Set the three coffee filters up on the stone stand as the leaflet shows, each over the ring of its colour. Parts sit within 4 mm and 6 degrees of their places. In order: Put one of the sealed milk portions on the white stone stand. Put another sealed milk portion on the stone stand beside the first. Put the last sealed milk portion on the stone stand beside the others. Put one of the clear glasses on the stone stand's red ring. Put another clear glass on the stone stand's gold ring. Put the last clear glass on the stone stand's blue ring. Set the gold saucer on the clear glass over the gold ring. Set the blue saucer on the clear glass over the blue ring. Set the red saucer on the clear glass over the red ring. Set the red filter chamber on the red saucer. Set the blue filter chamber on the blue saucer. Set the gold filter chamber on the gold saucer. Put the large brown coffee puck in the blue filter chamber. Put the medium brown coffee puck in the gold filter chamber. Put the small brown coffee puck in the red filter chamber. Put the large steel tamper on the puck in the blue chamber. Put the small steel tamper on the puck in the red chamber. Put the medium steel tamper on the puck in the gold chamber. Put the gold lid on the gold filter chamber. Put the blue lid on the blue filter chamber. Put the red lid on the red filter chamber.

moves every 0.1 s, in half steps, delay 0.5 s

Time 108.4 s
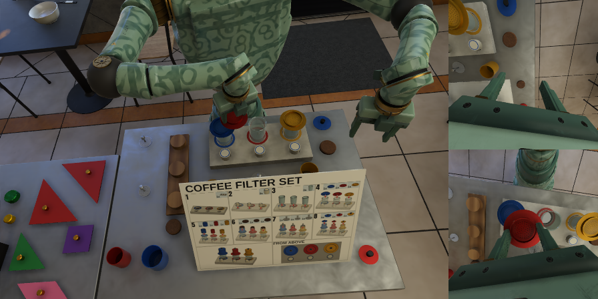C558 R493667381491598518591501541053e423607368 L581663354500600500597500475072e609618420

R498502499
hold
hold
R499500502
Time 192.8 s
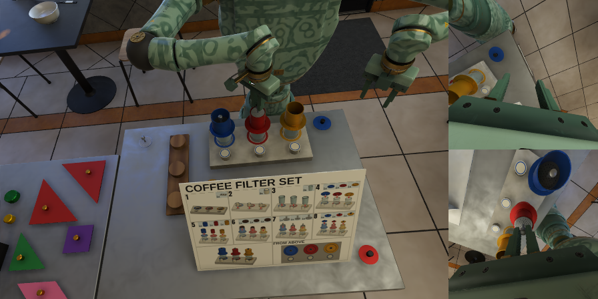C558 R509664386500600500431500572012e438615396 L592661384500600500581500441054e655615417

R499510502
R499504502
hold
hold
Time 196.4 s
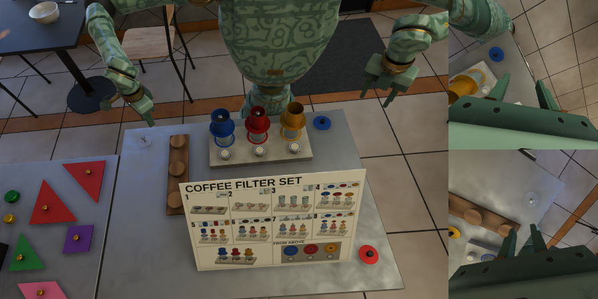C558 R417681390501600501431500572029e392617457 L592661384500600500581500441054e655615417

hold
hold
hold
hold
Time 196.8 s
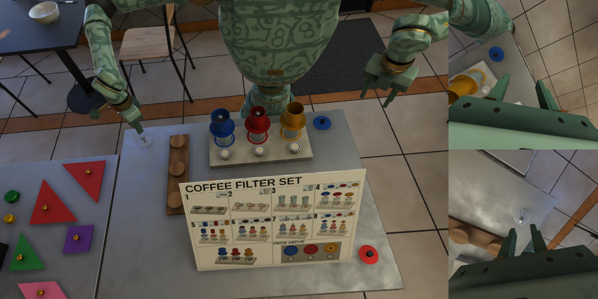C558 R407690391500600500431500572029e392617460 L592661384500600500581500441054e655615417

R500500500
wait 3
R501508498
R502520497
R502536497
R501544496
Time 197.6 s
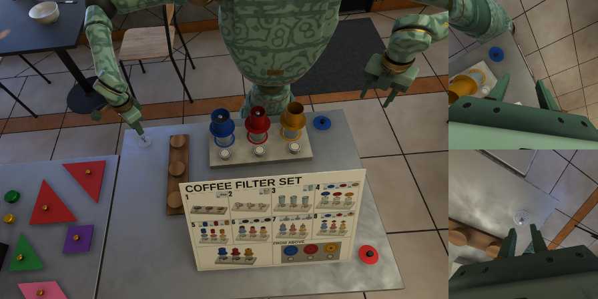C558 R407691391500600500431500572029e392618459 L592661384500600500581500441054e655615417

R500538497
R500526500499500502490
R502514501
R500506500
hold
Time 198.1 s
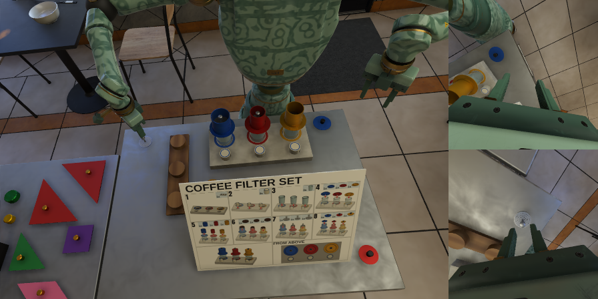C558 R407696390500600500431500572029e392619458 L592661384500600500581500441054e655615417

hold
R502498501500500500489
hold
R499500502
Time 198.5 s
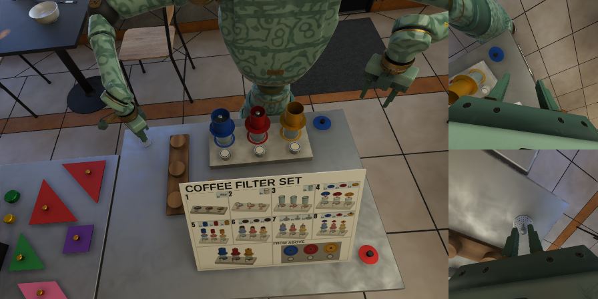C558 R407702390500600500431500572019e393621456 L592661384500600500581500441054e655615417

hold
R499498502500500500495
hold
hold
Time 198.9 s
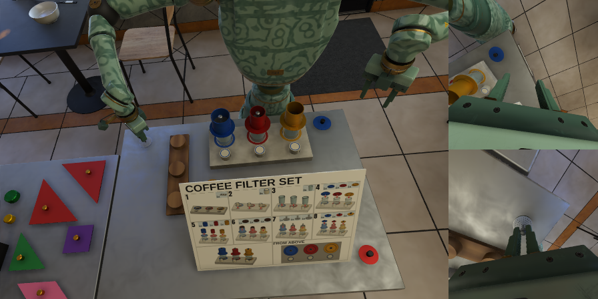C558 R407702390500600500431500572012e393621456 L592661384500600500581500441054e655615417

R503486500
R506470499
R523450500
R544436499
R568430497
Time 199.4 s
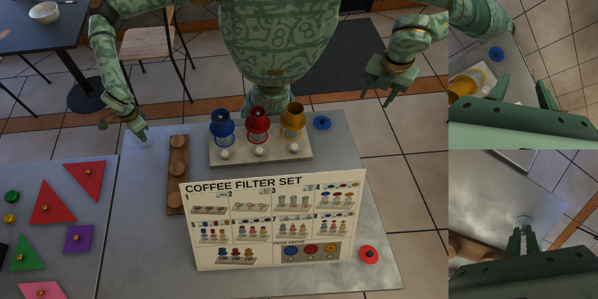C558 R407702390500600500431500572012e393621456 L592661384500600500581500441054e655615417

R584432497501500498500
R591436497
R594436497
R594436497
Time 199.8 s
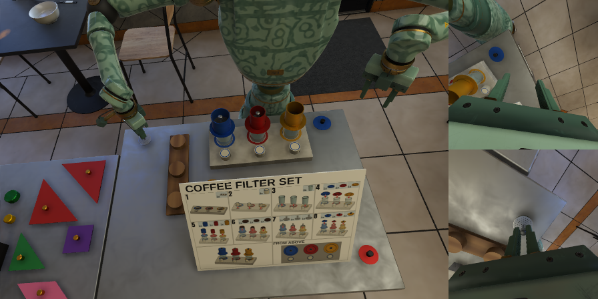C558 R409696390500600500431500572012e392620457 L592661384500600500581500441054e655615417

R594438497
R596438496e517488432
R596438496e521484428
R595438495
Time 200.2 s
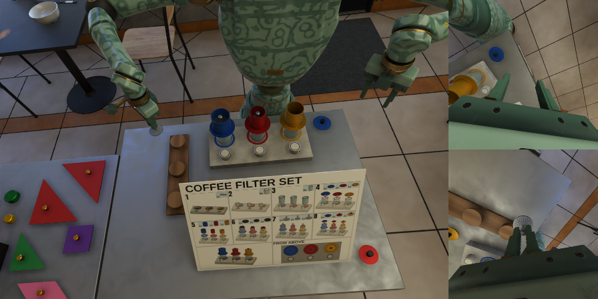C558 R422684389500600499431500572012e393619454 L592661384500600500581500441054e655615417

R596440496
R598446498
R601454497
R606468497
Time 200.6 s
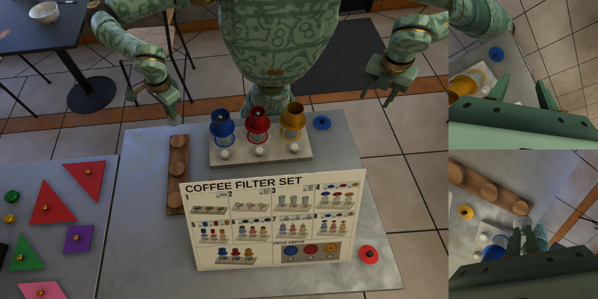C558 R444669389500600500431500572012e396619443 L592661384500600500581500441054e655616417

R609480496
R611486497
R612486496500500497500
R612488496
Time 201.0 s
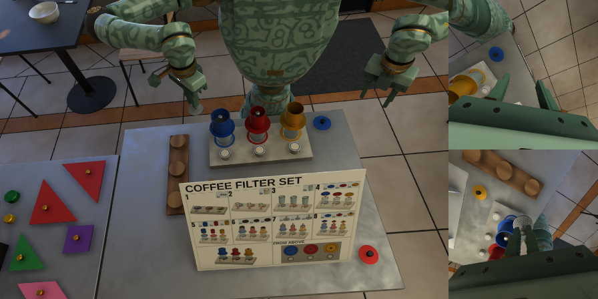C558 R464657388499600500431500572012e403613426 L592661384500600500581500441054e655616417

R612490496
R611490497e599488450
R611492497e602494457
R612494496
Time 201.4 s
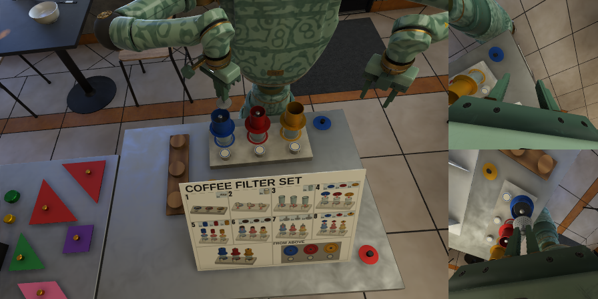C558 R484652388499600500431499572012e418607408 L592661383500600500581500441054e655616417

R608496495
R594502497
R572512498
R542522498
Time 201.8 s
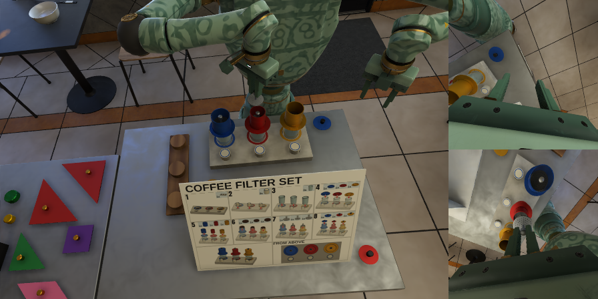C558 R510649387499600500431499572012e439603396 L592661383500600500581500441054e655615417

R520528498
R506522499
hold
hold
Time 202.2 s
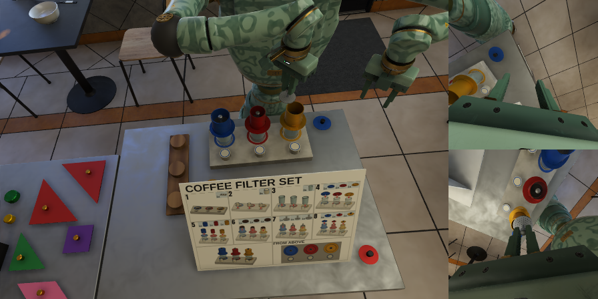C558 R530648387499600501431499572012e460601391 L592661383500600500581500441054e655615417

R499500502
hold
hold
R500500500
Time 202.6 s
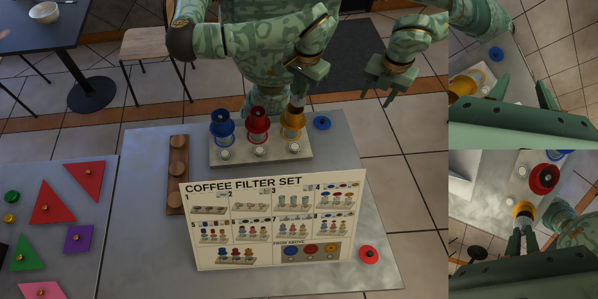C558 R538654387500600500431500572012e466604390 L592661383500600500581500441054e655616417

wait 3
R496510505
R494522508
R495528506
R498528503e498528499
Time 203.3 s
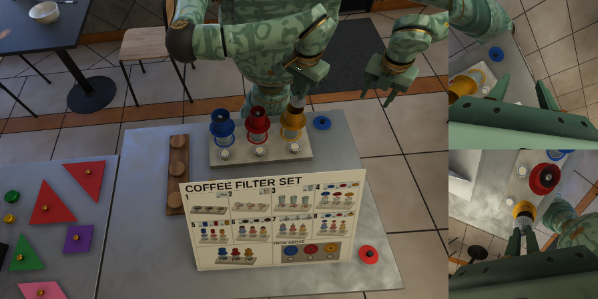C558 R538654387500600500431500572012e466605390 L592661384500600500581500441054e655616417

R499522502
R499516502
R499512502
R502512501
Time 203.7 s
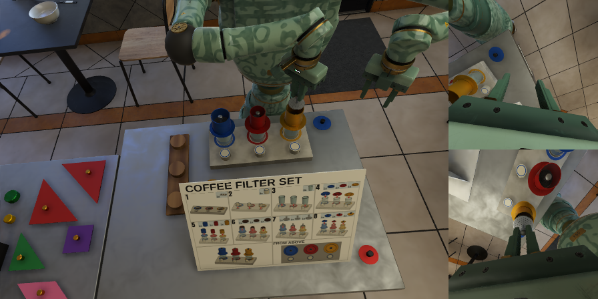C558 R537657388500600500431500572012e465606390 L592661384500600500581500441054e655616417

R500516500
R500522500
R499526502
R499526502
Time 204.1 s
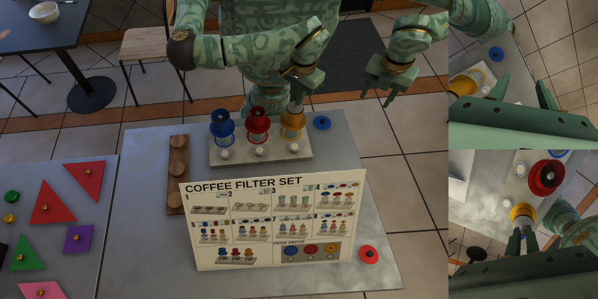C558 R537662388500600500431500572012e465611389 L592661384500600500581500441054e655615417

R500526503
R500524500
R500518500
R499512502
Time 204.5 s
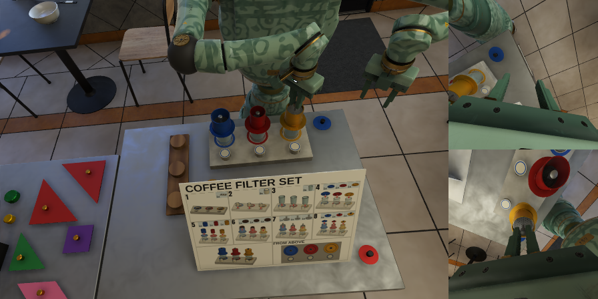C558 R537665388500600500431500572012e465614389 L592661384500600500581500441054e655615417

hold
hold
R500500500
hold
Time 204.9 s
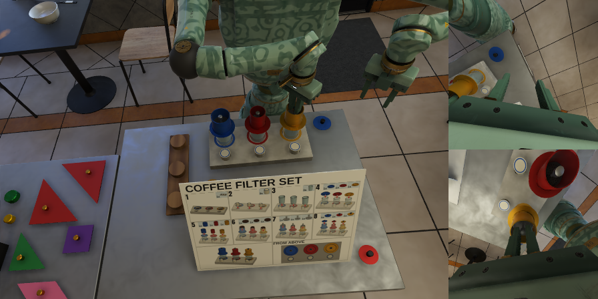C558 R537671388500600500431500572012e465618390 L592661384500600500581500441054e655615417

R500500500500500500510
R500500500500500500506
hold
hold
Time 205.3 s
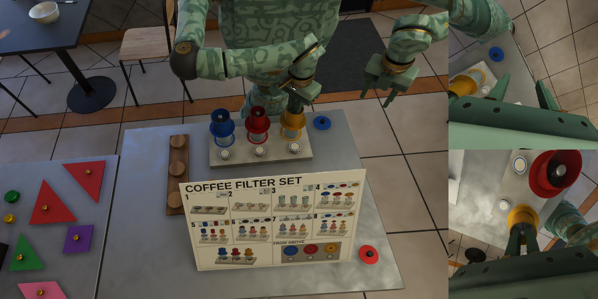C558 R537672388500600500431500572012e465619390 L592661384500600500581500441054e655615417

hold
hold
R500496503
R499486502
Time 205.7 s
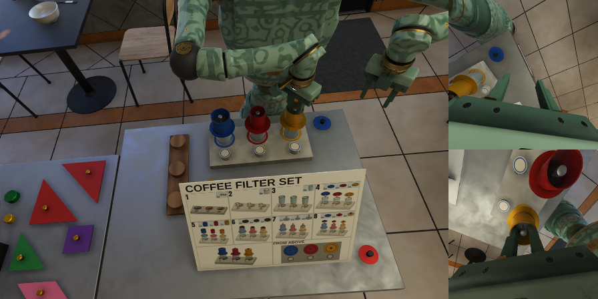C558 R537672387500600500431500572022e465619390 L592661384500600500581500441054e655615417

R497474500
R489460494
R478454486500500500504
R453462469e458484505
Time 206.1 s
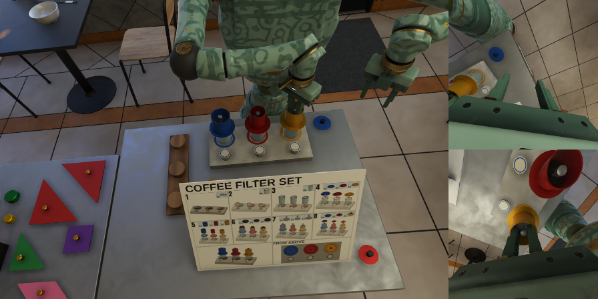C558 R537672388500600500431500572018e465619390 L592661384500600500581500441054e655615417

R430478456500500500505
R415490447
R412494444500500500505
R412504444
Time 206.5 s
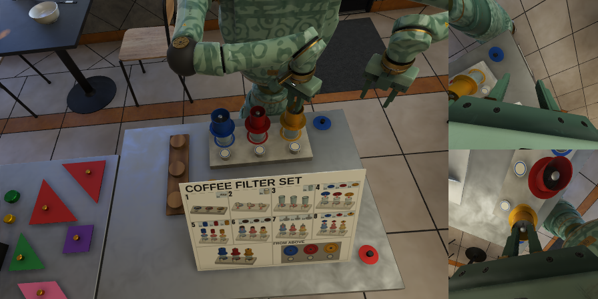C558 R536666387500600500431500572020e464615389 L592661384500600500581500441054e655615417

R413514445
R415528447
R416540448
R419546447
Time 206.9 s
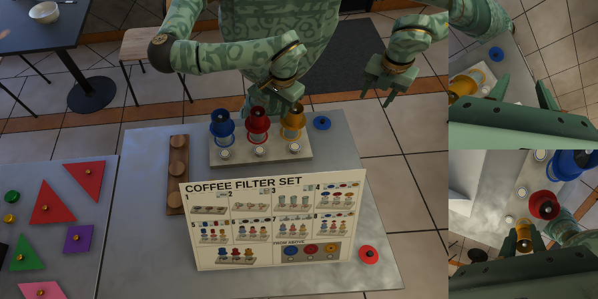C558 R521662377501600500431500572032e452613391 L592661383500600500581500441054e655615417

R421548449e470546522
R420550450
R420552450
R422552450
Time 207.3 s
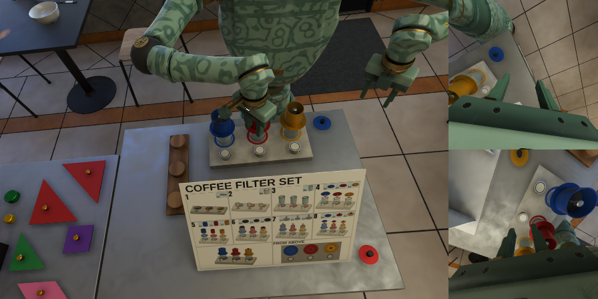C558 R506665366501600500431500572032e439617396 L592661384500600500581500441054e655615417

R426554452
R436556458
R447556467
R470546479
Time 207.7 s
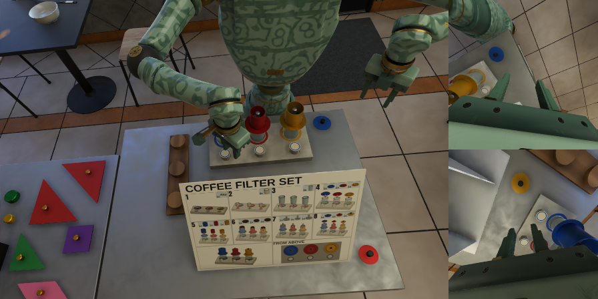C558 R487676354501600501431500572032e432626400 L592661384500600500581500441054e655615417

R489534491
R501518498
R503508500
R502502501499500502500
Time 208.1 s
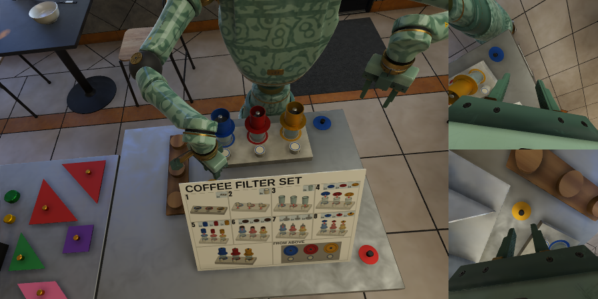C558 R472688344501600501431500572032e430633403 L592661383500600500581500441054e655615417

R500500500
hold
hold
hold
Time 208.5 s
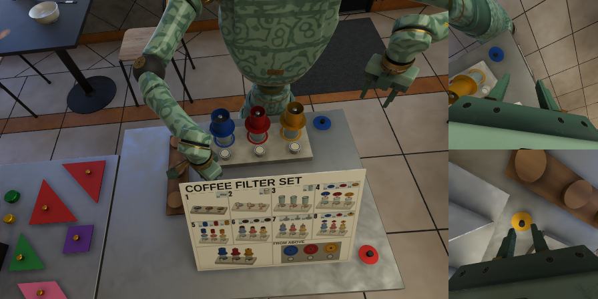C558 R469694342501600500431500572032e431637404 L592661384500600500581500441054e655615417

R504510501
R507522501
R507538501
R506546499
R502542501
R500530500498500499490
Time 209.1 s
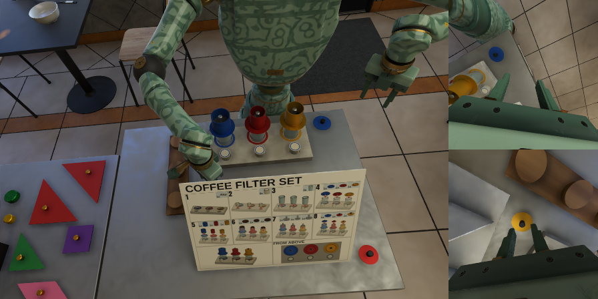C558 R469695342500600500431500572032e432637404 L592661384500600500581500441054e655615417

R500516500
hold
hold
hold
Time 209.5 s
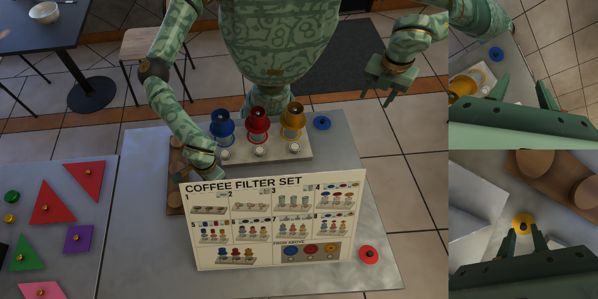C558 R471702341500600500431500572032e434641404 L592661384500600500581500441054e655615417

R499498502500500500488
hold
R500500500
hold
